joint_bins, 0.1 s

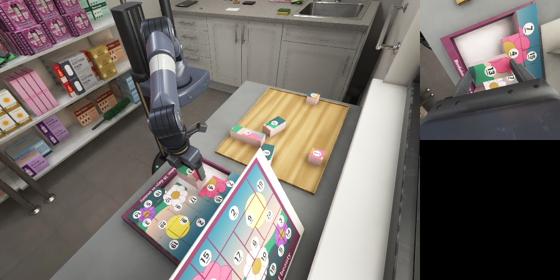R joints 48 67 34 6 85 -135, 500 -447 104, 1 15 -99, 100 -7 0, 86. Torso joints 556. Base. Camera 845 -746 653, -46 56 -69, 83 56 -10

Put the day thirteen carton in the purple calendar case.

128 128 128 127 128 127 178 128 128 128 128
